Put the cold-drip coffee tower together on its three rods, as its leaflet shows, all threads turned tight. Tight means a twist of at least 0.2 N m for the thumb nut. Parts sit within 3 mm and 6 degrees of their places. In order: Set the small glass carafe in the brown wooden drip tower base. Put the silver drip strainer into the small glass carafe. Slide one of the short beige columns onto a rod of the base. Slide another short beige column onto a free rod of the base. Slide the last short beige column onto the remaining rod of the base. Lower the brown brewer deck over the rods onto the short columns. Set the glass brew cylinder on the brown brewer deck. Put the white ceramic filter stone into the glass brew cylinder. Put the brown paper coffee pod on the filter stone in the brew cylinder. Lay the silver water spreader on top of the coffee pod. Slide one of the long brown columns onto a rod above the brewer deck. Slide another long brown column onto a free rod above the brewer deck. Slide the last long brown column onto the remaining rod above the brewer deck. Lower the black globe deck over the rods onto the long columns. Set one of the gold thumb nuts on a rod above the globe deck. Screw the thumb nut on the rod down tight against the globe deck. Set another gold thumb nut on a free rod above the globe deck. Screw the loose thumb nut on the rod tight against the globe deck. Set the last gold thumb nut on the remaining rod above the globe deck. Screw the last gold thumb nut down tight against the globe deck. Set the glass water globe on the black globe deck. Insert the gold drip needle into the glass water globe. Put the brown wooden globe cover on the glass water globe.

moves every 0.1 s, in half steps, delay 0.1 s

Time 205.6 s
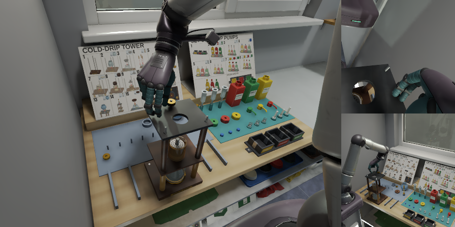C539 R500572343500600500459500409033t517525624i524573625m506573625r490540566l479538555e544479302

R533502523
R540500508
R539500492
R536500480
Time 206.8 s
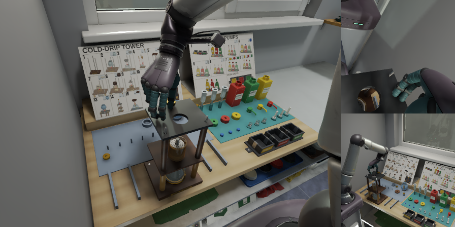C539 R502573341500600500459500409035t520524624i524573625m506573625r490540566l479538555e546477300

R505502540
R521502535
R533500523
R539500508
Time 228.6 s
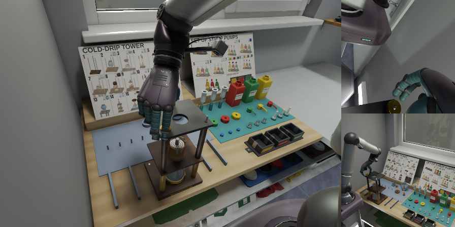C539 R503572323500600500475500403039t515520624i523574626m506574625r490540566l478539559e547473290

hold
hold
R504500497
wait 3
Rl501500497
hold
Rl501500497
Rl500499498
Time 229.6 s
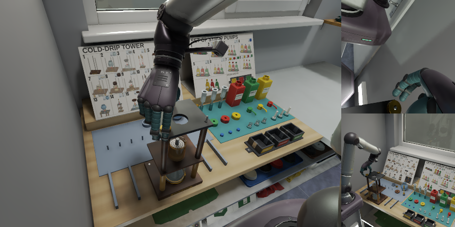C539 R503573323500600500475500403039t515520624i523574626m506574625r490540566l479539556e548473290

Rl500499498
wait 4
R501498485
R500496473
R509496469
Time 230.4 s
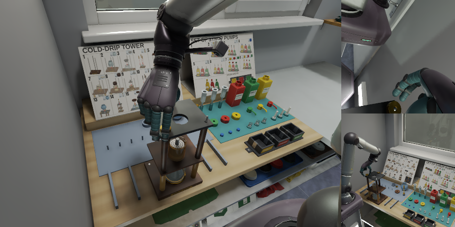C539 R503573321500600500475500403039t515520624i523574626m506574625r490540566l479538555e548472289

R518498473
R519498469t501504500i500499500
R511498463
R495498460
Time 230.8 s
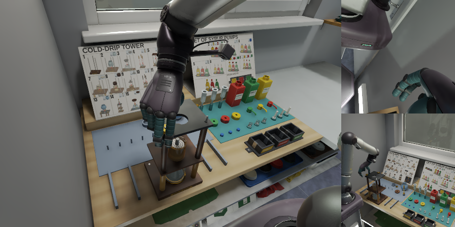C539 R505572317500600501475500403045t514513625i523573626m506574625r490540566l479538555e549471285

R481500462
R466500479
R460500496
R464500518
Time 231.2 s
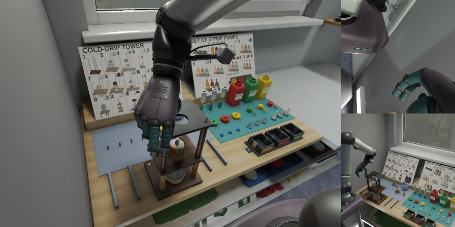C539 R502572311500600500475500403038t520521625i523573626m506574625r490540566l479538555e549470282

R477500533
R496500540
R512500539500500500500
R526502528
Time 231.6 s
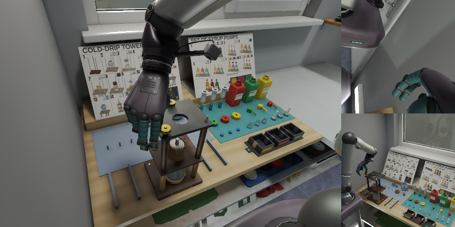C539 R498572315500600500475500403032t515527624i523573626m506574625r490540566l479538555e547472287

R537500516
R540500500
R540500486
R529500472
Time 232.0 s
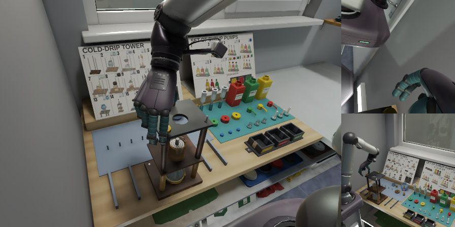C539 R503572319500600500475500403042t508516624i523573626m506574625r490540566l479538555e548472288

R514500462
R496498458
R480500464
R466500479
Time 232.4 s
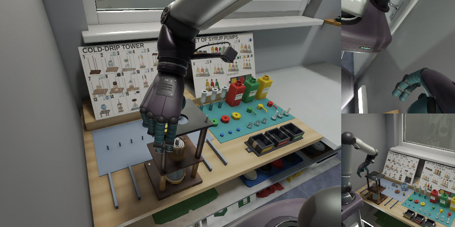C539 R505573314500600500475500403045t517514625i523573626m506574625r490540566l479538555e550470283

R459500498e480506513
R464500518
R477500533
R497500539
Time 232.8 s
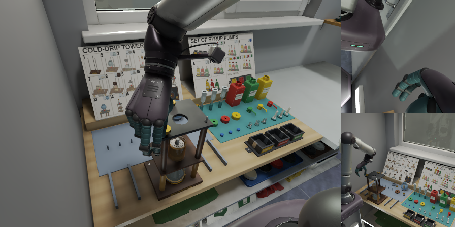C539 R499572312501600500475500403034t519524624i523573626m506574625r490540566l479538555e547471284

R512500539
R526502528
R537500516
R540500500
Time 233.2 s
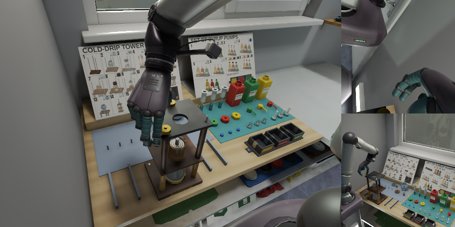C539 R500573319500600500475500403034t510525624i523573626m506574625r490540566l479538555e546472288

R540500486
R529500472
R514500462
R496498458
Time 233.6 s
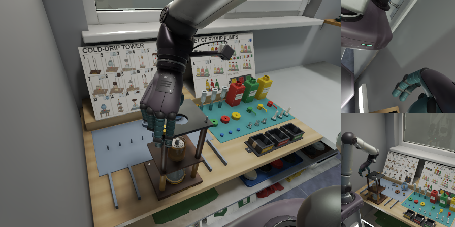C539 R505573317500600500475500403045t513513625i523573626m506574625r490540566l479538555e548471285

R480500464
R466500479
R459500498
R464500518
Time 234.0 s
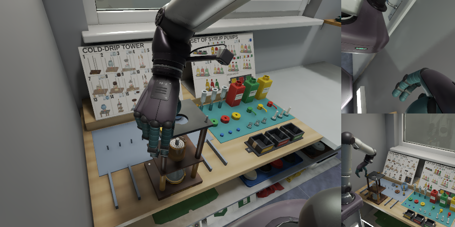C539 R502573311501600500475500403038t520521625i523573626m506574625r490540566l479538555e549470282

R477500533
R497500539
R512500539
R526502528
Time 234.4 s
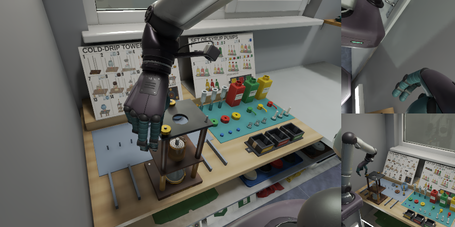C539 R498573316500600500475500403032t514527624i523573626m506574625r490540566l479538555e546472287

R537500516
R540500500
R540500486
R529500472
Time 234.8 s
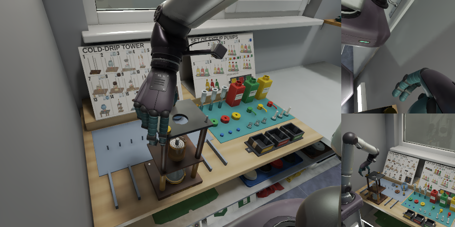C539 R503573319500600500475500403042t508516624i523573626m506574625r490540566l479538555e547472287

R516500463
R496498458
R480500464
R466500479
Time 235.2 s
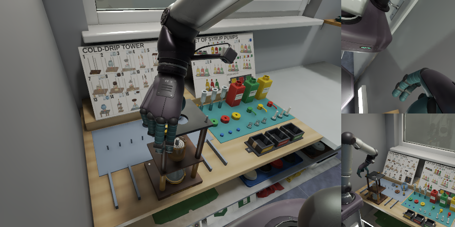C539 R505573313500600500475500403044t518515625i523573626m506574625r490540566l479538555e549470283

R459500498
R464500518
R477500533
R497500539
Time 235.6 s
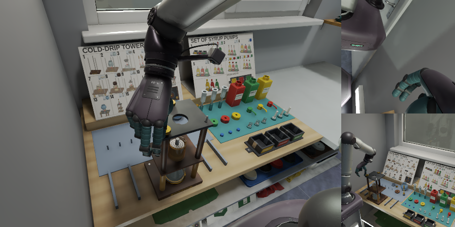C539 R499573313501600500475500403033t518525624i523573626m506574625r490540566l479538555e547471285

R512500539
R526502528
R535500519
R534500512
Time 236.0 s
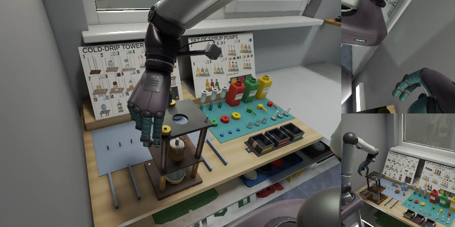C539 R499573318500600500475500403032t511526623i523573626m506574625r490540566l479538555e547472288

R529500509
R516502512
R506502514
R502502514
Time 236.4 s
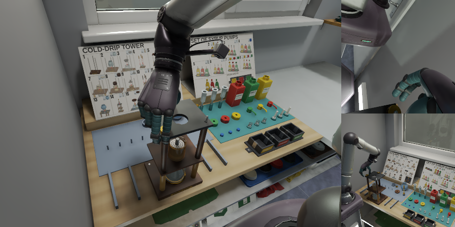C539 R504573321500600500475500403039t514519625i523573626m506574625r490540566l479538555e548472289

hold
hold
hold
Rt500505500i500493499m500495500l500501505
Rt500511500i500487499m500489500
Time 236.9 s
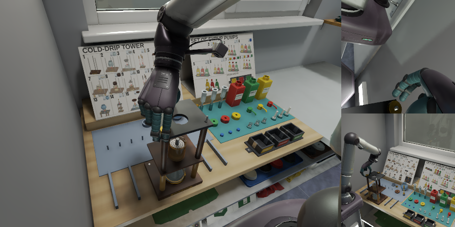C539 R504574322500600500475500403036t515522624i523573626m506573625r490540566l479538555e547473290

Rt500511500i500488500m500489500
Rt500504499i500499500m500499500
Rt501515495i499495497m500496497r500501498l501501498
Rt503528488i498488494m500489494r500500497
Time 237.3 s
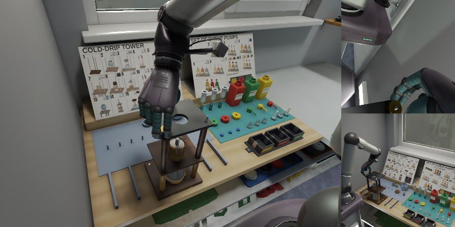C539 R504573323500600500475500403021t515528624i524564625m506565625r490540566l478539560e547473290

R502500496500506500500t504535484i498483494m499484493r500500497l501500497
R500498496500542500500r500500497l501500498
R500498496500582500500t504534485i497482494m500485494r500500497l501500498
R500498496499612502500t504534484r500500497l500500498
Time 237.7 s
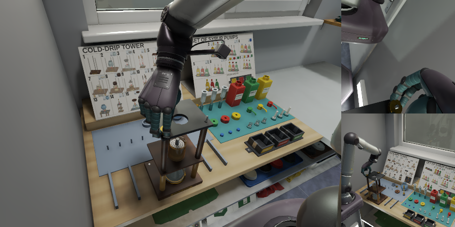C539 R504574323501600500462501407015t515532623i525562624m505562623r490540562l479539556e548472289

R500498496499624502500r500500497l500500498
R500498496499626502500t507533485i496485494m499487494l500500498
R499498497500628500500t507531486i496486494m499488494r500501497l500501498
R499498497502628501500t508529488i497487495m500489495l500501498
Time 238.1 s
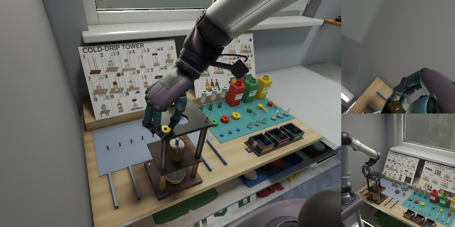C539 R504574323501600499410500457015t512531623i524561625m505562624r490540559l479540554e553469276

R498498499502626501500t508528488l500501498
R501498498502622501500m500490496r500501499
R501498498501616503500t508528489i497488495l500501499
R500498500501586503500t508527489r500501499
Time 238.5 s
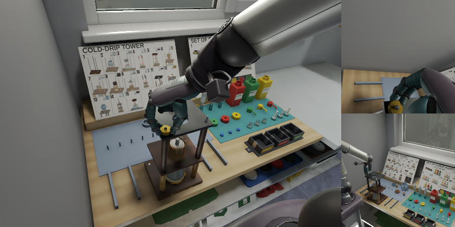C539 R504574322501600499405501530015t511532623i525561625m506563624r490541557l478541551e557467257

R500498500501548503500t510526489r499501499
R501498503
Rt514527489m500487494r500501500
hold
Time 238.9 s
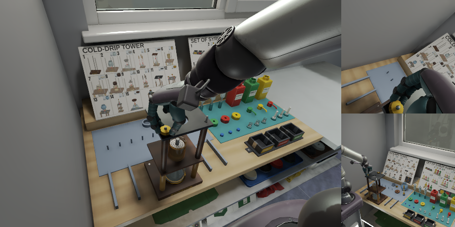C539 R504574322499600499417500556015t509532623i524560624m506564624r490542556l478542551e560468248

Rt513524491i497489496m500488495
R501498503501490498500t505510497i499495498m499495498
R501498503501480498500t499500500i500501500m499501500r499500500
R501498503500470500500t499498500i500503500m500503500
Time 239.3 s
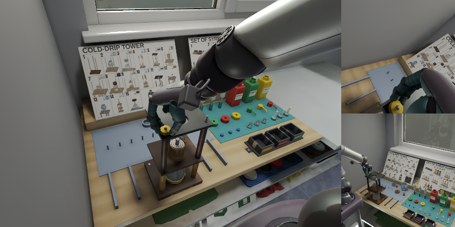C539 R504574322500600500417500555016t510531623i525560624m506564624r490543556l478542551e560468248

R502498501500466500500t500496500i500505500m500505500
R502500501500442500500t502492500i500508501m500508501r500498503l500499503
R502500501500412500500t505492501i499508501m500504501r500499504
R502500501500390500500t504496501i499505501l501498506
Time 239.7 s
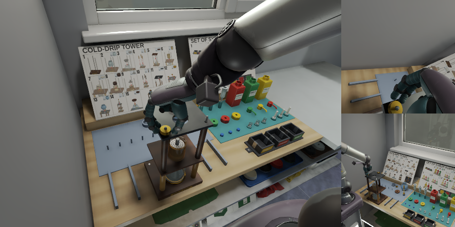C539 R503573322501600500404501529030t510524624i525568625m506571625r490541558l478541553e558467253

R502500501499382502500t503499500r500499506l501499503
R503500499497380501500t502501500l500500503
R503500499498382499500r500499504l500500502
R503500499498412499500m500501500
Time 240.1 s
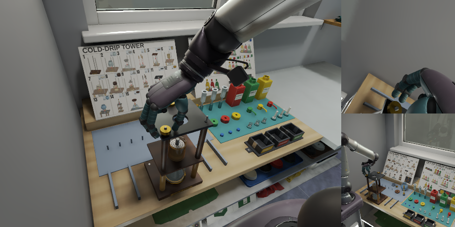C539 R503573322500600500406500467034t514522624i524571626m506571625r490540564l478540557e554468271

R503500499500452500500r500500501l501500501
Rl501500501
hold
hold
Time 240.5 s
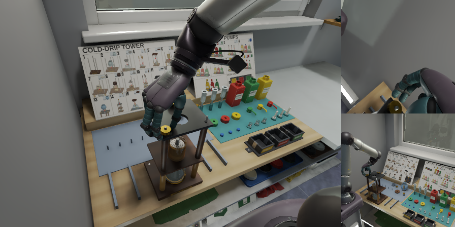C539 R504574322500600500426500433034t515522624i524571626m506572625r490540566l479540559e551469280

Rt500503500i500496500m500497500
Rt500507500i500493500m501493500
Rt501513497i499494498m500494498r500500499l500500499
Rt502526492i498487496m500488496r500500497l500500498
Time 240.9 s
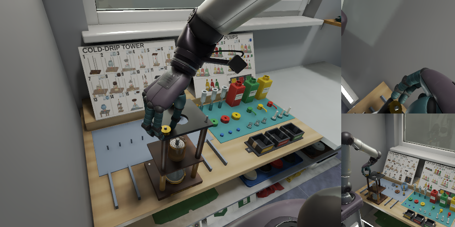C539 R504574323500600500425500433025t515526624i524566625m506567625r490540566l479540559e551469280

Rt504536484i498482494m499483493l501500497
Ri498484495r500500497
R499498497500502500500t503534485i498484495r500500497l501501498
R499498497500526500500l500501498
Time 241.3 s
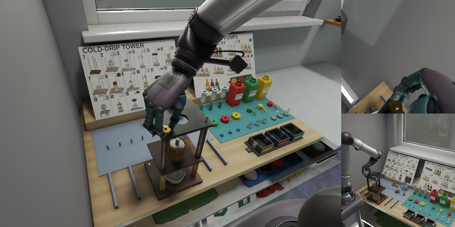C539 R504574323500600500425500434016t516531623i524562624m506563624r490540562l479540556e551469280

R499498497500554500500t503534484r500500497l500500498
R499500497499554502500l500500498
R499500497499534502500t505533485i497486495r500501497l500501498
hold
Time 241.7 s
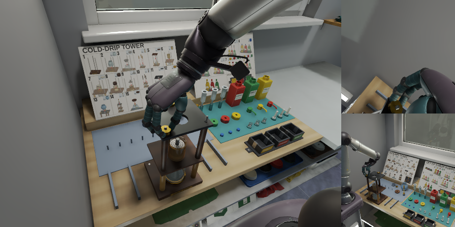C539 R504574323500600500411500454015t512532623i525560624m506563624r490540559l478540553e553468275

Rt508531486i497488495m500487494r500501498l500501498
Rt508530487r500501499
R498498499500504500500t509529488m500488495r500501499
R498498499500536500500i497489496r500501499
R498498499500580500500r500501499
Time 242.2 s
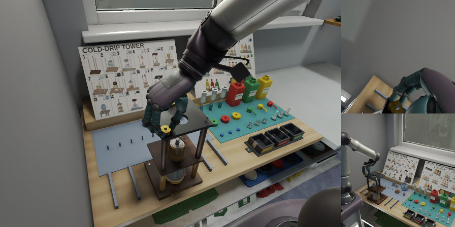C539 R504574323500600499410500457015t512532623i525561624m506563624r490541557l478542551e553468274

R499498497502614501500
R498498499502626501500
R497498501502598501500t514528488r500501500
R498498504502556501500
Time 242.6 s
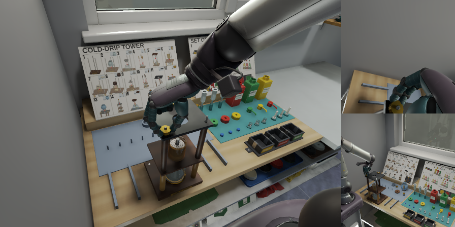C539 R504574322500600499401500511014t508532623i525559624m506564624r490542556l478542551e557467259

Rt519527489m499486494
hold
Rt518527488i497488495
Rt514524491i497489496m499490496
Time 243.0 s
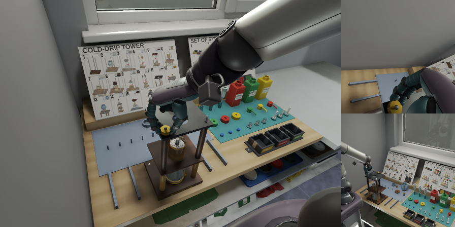C539 R504574323500600500406500534015t509532623i525561625m507563624r490543556l478542551e558467254

R499500497500490500500t506510497i499495498m500496498
R499500497500476500500t499499500i500501500m500501500
R499500497500474500500t500497500i500503500m500503500
Rt500496500i500505500m500505500
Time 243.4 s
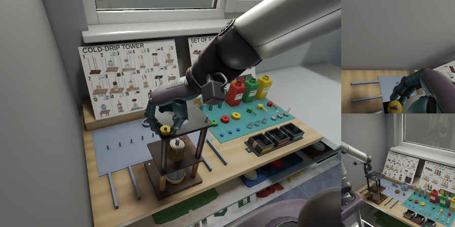C539 R504574323500600500403500526018t508530623i525562625m506564624r490543556l478542551e558467255

Rt503492500i500509500m500508500r500498503l500499503
R503498499t506491501i500507501m500505501r500497504
Rt505495501i499504501m500503501r500498506l501498506
Rt503499501m500501501
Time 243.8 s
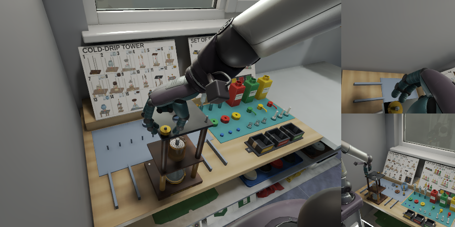C539 R503574322500600500402500522035t513521624i525571625m506571625r490540560l478541554e557467257

Rt501498500i499504500m500504500l500500503
R503482499t501497500i500505500m500505500r500500502l500500502
R502460501r500500502
R500430509r500500502
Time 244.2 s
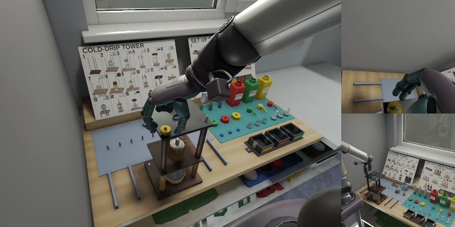C539 R504572322500600500402500522042t515519624i524575625m506575625r490540564l478540558e558467256

R500410522r500500502l501500501
R498420555498504499500
R495444589498508499500
R493484615498516499500
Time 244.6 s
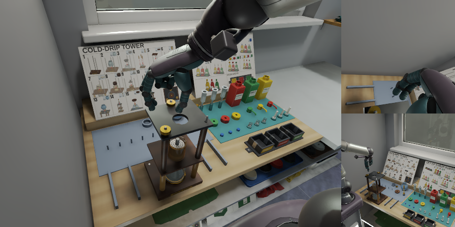C539 R503559326500600500402500522043t515518624i524576625m506576625r490540566l479539559e559467251

R493512625500520500500
R492536623502524501500
R492548618502526501500
R493556616502526501500
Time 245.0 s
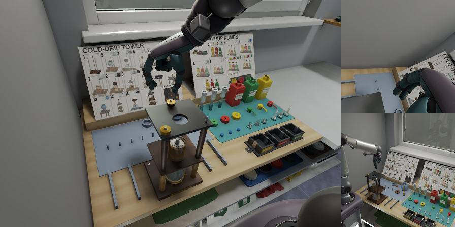C539 R501560350500600499406501535043t515518624i524576625m506576625r490540566l479539559e554467268

R493560615502526501500
R493566610502526501500
R493570606502526501500
R493576601502526501500
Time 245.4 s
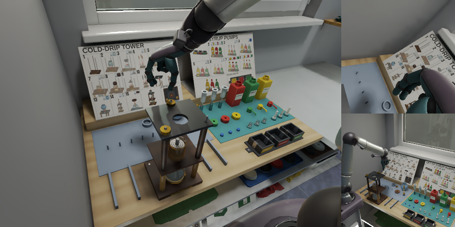C539 R500570368500600499412501547043t515518624i524576625m506576625r490540566l479539559e550472287

R494582599502526501500
R495588593502526501500
R494594586503526499500
R494600577503524499500
